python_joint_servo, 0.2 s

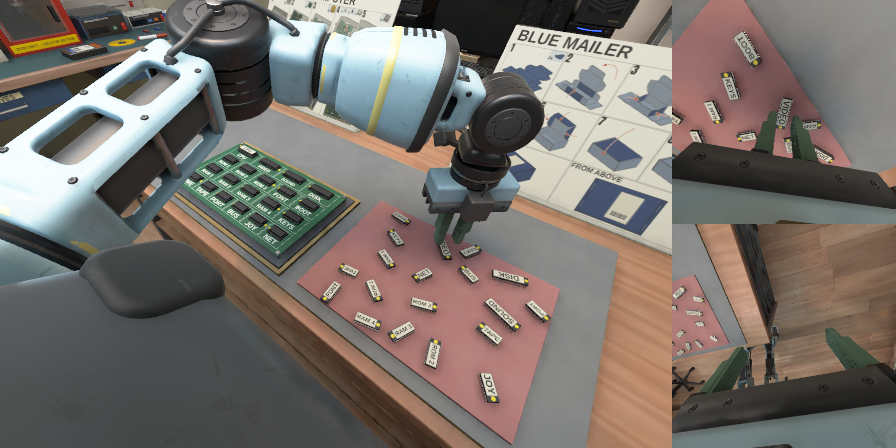R joints 152 57 -86 102 -65 115 -128, 436 -317 283, 0 0 -100, 0 -100 0, 110. L joints 134 24 -106 88 104 -80 103, 551 106 51, -1 0 -100, 66 -75 0, 21. Torso joints 368. Base. Head 39 46. Camera 190 51 410, 53 44 -73, 63 -77 0
right.servo_j([2.647, 0.993, -1.503, 1.787, -1.128, 2.010, -2.236])
right.gripper.move(0.110)
left.servo_j([2.331, 0.412, -1.855, 1.533, 1.807, -1.397, 1.791])
left.gripper.move(0.021)
torso.move(0.368)
base.move(0.000, 0.000, 0.000)
head.move(0.686, 0.811)

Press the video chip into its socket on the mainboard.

left.servo_j([2.313, 0.413, -1.860, 1.534, 1.791, -1.383, 1.794])
left.gripper.move(0.019)
head.move(0.684, 0.811)
